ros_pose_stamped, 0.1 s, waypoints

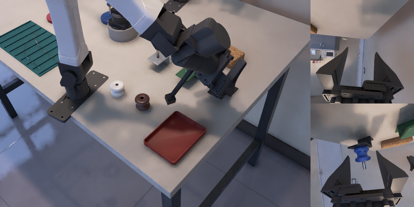R 414 -123 59, 38 69 -62, -87 49 1, 75. L 285 304 112, 81 -6 -58, 14 99 10, 75. Camera 614 -704 636, -40 55 -73, 84 53 -5
right_pose: {position: {x: 0.4140, y: -0.1231, z: 0.0587}, orientation: {x: -0.450, y: 0.778, z: 0.225, w: 0.376}}
right_gripper: {position: 0.0750}
left_pose: {position: {x: 0.2848, y: 0.3038, z: 0.1120}, orientation: {x: 0.085, y: 0.886, z: 0.013, w: 0.456}}
left_gripper: {position: 0.0750}

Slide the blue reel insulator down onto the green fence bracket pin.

right_pose: {position: {x: 0.4172, y: -0.1192, z: 0.0544}, orientation: {x: -0.447, y: 0.780, z: 0.219, w: 0.380}}
right_gripper: {position: 0.0740}
